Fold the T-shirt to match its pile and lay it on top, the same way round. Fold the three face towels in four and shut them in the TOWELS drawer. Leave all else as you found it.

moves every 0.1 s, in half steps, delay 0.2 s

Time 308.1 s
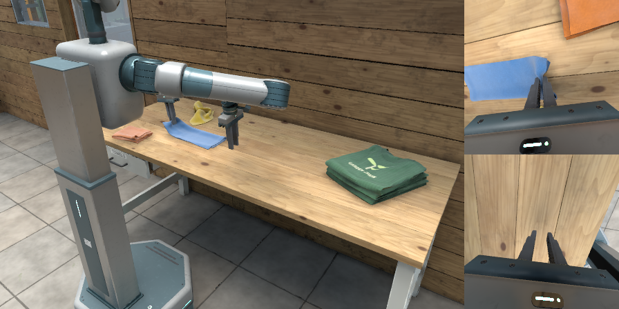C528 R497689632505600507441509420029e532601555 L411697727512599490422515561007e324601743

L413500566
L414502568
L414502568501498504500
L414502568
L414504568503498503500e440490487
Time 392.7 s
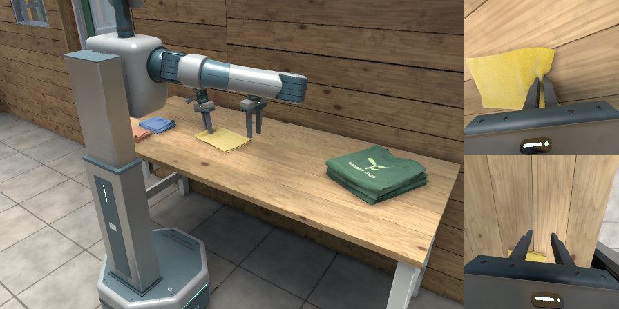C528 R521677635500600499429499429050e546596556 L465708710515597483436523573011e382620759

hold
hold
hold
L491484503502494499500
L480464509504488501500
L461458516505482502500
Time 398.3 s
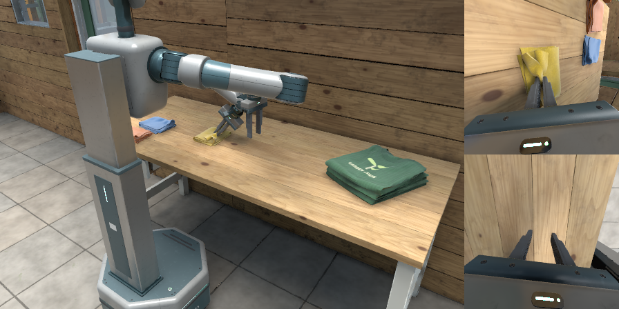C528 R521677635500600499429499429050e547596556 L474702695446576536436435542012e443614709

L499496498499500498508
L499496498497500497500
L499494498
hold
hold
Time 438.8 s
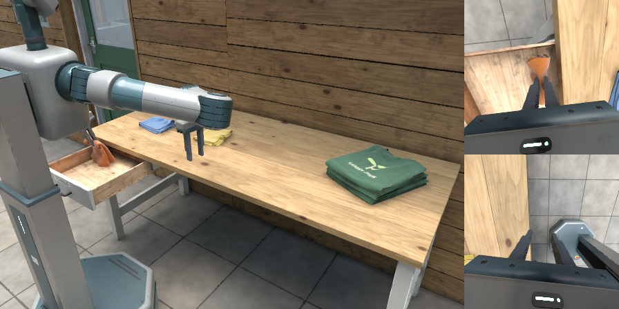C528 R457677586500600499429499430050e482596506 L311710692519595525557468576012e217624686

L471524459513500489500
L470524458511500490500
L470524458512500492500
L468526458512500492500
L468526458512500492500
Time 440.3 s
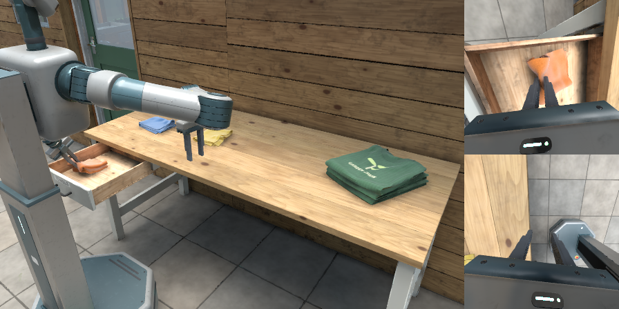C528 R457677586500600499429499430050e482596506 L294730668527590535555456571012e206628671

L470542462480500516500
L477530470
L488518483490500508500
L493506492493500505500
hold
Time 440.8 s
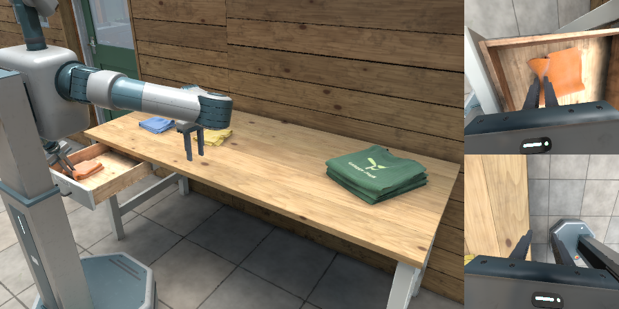C528 R457677586500600499429499430050e483596506 L289737662520594526557467575012e207630670

hold
hold
L496502495492500507510
L493504492483500512515
L493502492480500516500
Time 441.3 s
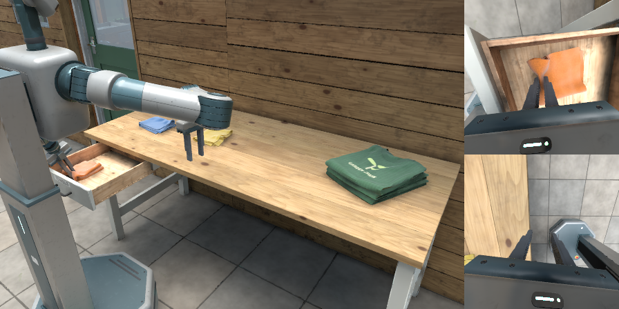C528 R457677586500600499429499430050e483596506 L289737661519595524558469576022e207630671

L492500490482500515507
L492500488485500512500
L493500487488500508507
L492500488492500507500
L492500490494500506508
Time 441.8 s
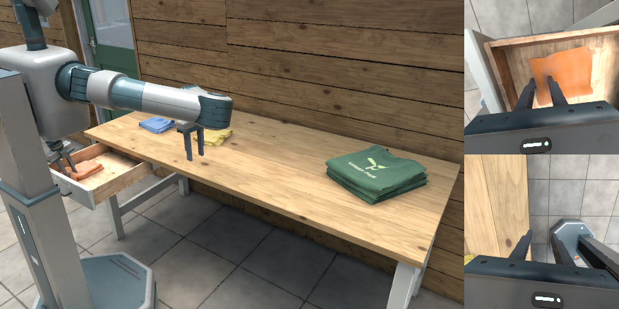C528 R457677586500600499429499430050e483596506 L287738660510599513560483578041e210630674

L492500490493500505500
L492500490493500505507
L492500490
L492500490495500504500
L493500492
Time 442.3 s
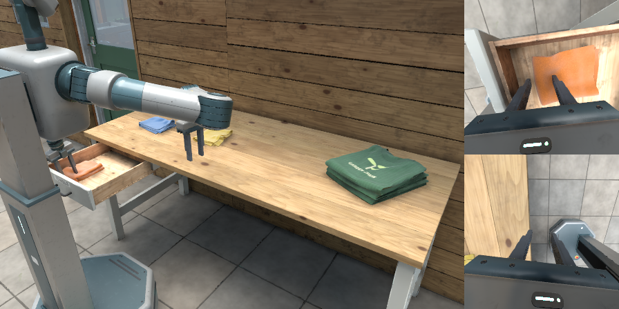C528 R457677586500600499429499430050e483596506 L286738658507599509560489579056e210630675

hold
hold
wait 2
L500470500498500501500
L501438502497500503503
L501412508495500504500
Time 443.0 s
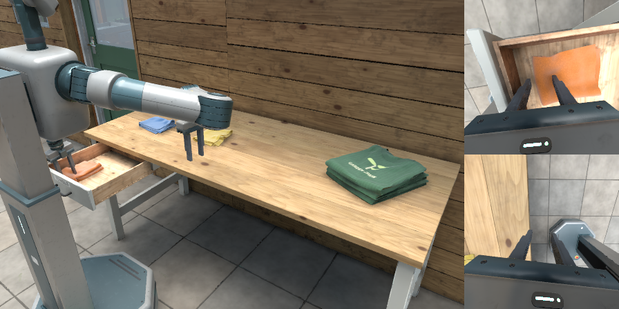C528 R457677586500600499429499430050e483596506 L285738657506600508560490579056e210630675

L501406515493500505500
L504410528493500505500
L505416545493500505500
L508422559494500506500
L512428564493502505500
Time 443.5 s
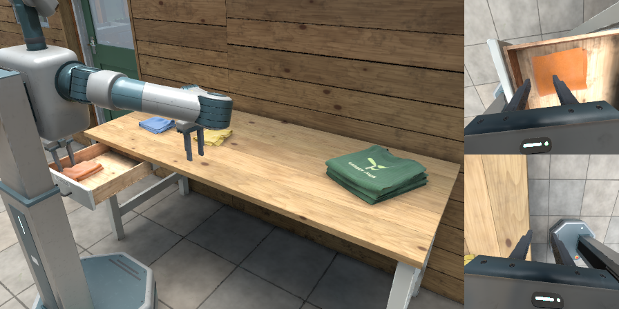C528 R457677586500600499429499430050e482596506 L286721660503600504561495579059e209619681

L516436564494510502500
L521442560495522498500
L528448560495532493500
L533452563497540491500
L539454567497542491500
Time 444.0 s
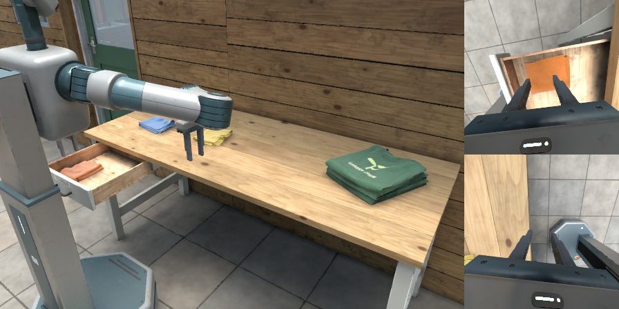C528 R457677586500600499429499430050e482596506 L289708673502600500566499575059e210609686

L543456572496544489503
L546458575496544489500
L548458576496542489500
L553460577499542490500
L550462574499538490500
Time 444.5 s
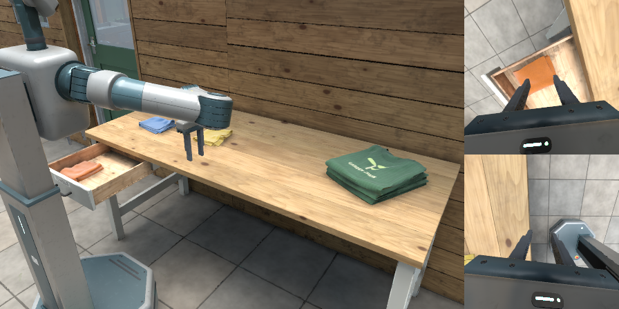C528 R457677586500600499429499430050e482596506 L297700687508600495585496553062e212605689

L538472552499528492500
hold
hold
hold
L500498500500500500500
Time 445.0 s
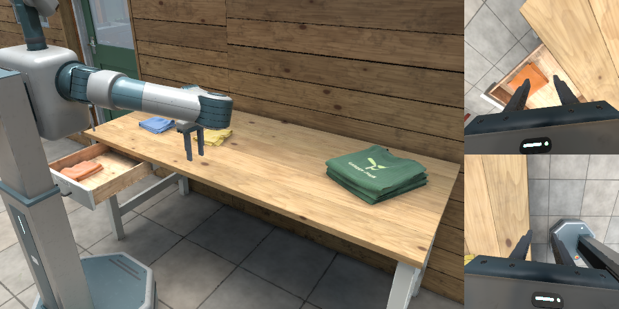C528 R457677586500600499429499430050e482596506 L305694698511599492593492535062e215607691

hold
hold
L524492525502508499500
L548484551504518499500
L570478573504526499500
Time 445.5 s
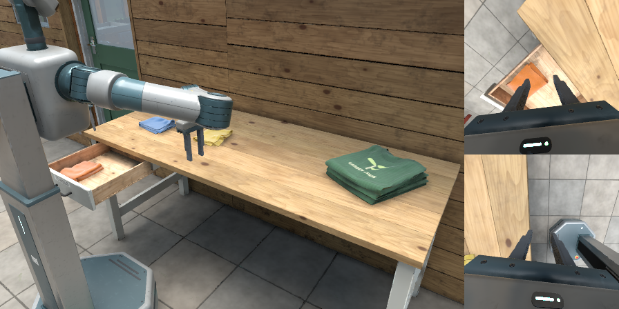C528 R457677586500600499429499430050e482596506 L305694698511599492594492534062e216608692

L580476582504530499500
L584478582504532499500
L586482582503534497500e593546546
L588484579505534496500e597538546
L588486581505534496500
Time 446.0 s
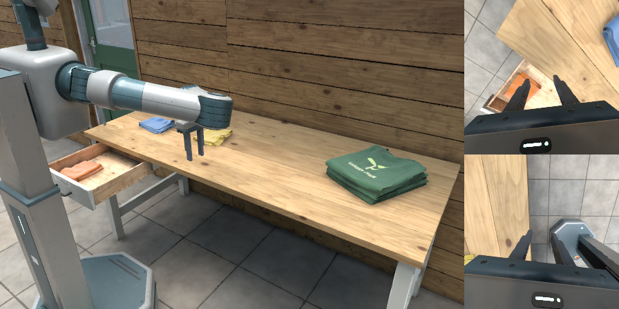C528 R457677586500600499429499430050e482596506 L319690713511599492598491517062e231619699

L588488579506536498500
L589492579506538498500
L591494576507540495500
L593498575507542495500
L591504572507544495500
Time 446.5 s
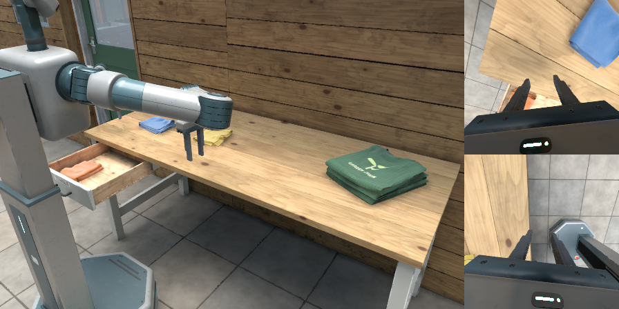C528 R457677586500600499429499430050e482596506 L337689729511599491599489492062e251624708

L592510567505546496500
L590516563505548496500
L591522559505548496500
L590530555506548494500
L588536551506548494500
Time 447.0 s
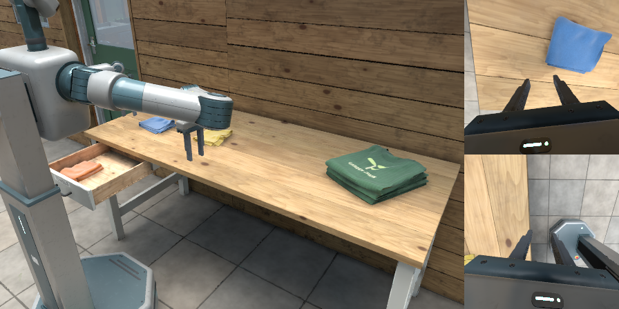C528 R457677586500600499429499430050e482596506 L355690743510599490591486461062e273626713

L586542546506548494500
L580542540505546496500
L558532526505534496500
hold
hold
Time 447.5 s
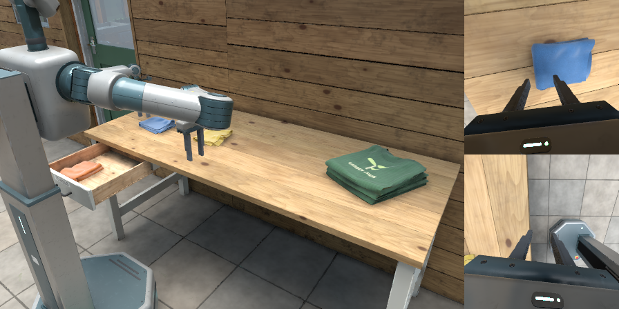C528 R457677586500600499429499430050e482596506 L372698753510599488573484434062e296627713

hold
hold
hold
L500508500500498500500
L498518501500494500500
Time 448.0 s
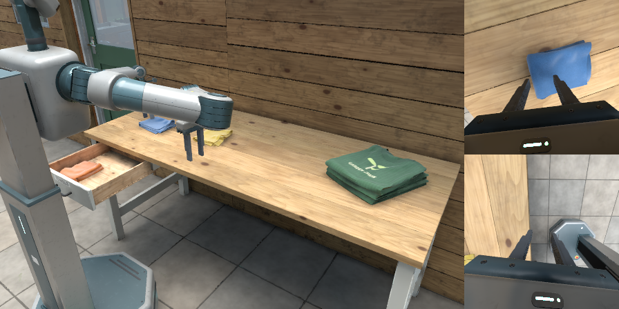C528 R457677586500600499429499430050e482596506 L375699754511599489569485430062e297627713

L498524501500492500500
L496526501500492500500
L496526501500492500500
L498526501500492500500
L498520501
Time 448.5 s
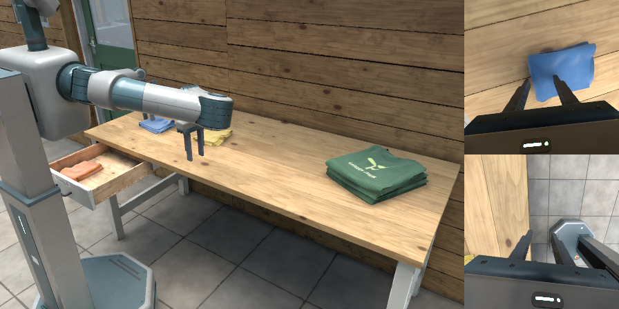C528 R457677586500600499429499430050e482596506 L375703754511599489572485432062e298629712

hold
hold
hold
hold
hold
L499502498502500499500
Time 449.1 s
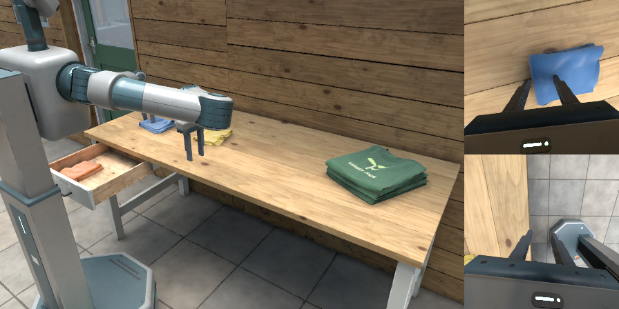C528 R457677586500600499429499430050e482596506 L375706754511599490574485435062e299630711

L499504498
L499506498
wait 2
L499504498
hold
L499504498500500500494
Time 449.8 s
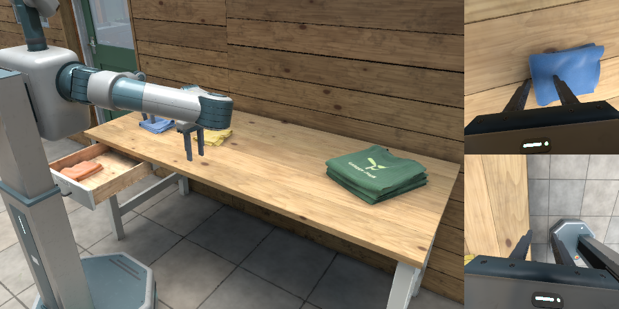C528 R457677586500600499429499430050e482596506 L375707754511599490574485434062e299630711

L502504495499500498500
L504504494499500496490
L504504494497500497500
L504504492497500497492
L507504491496500495500
L506504492496500495494
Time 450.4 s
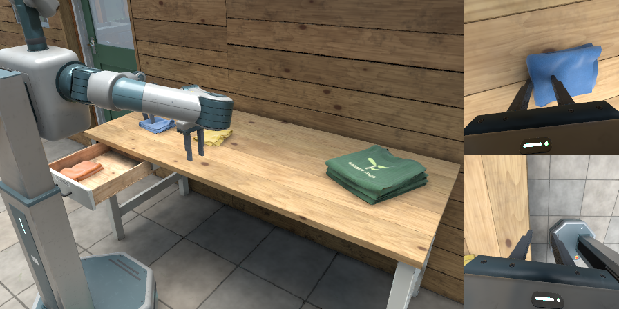C528 R457677586500600499429499430050e482596506 L376707753513598489574483435042e299631711

L507504491494500494500
L506504492494500494494
L507504489493500492500
L505504490493500492493
L505504490490500491500
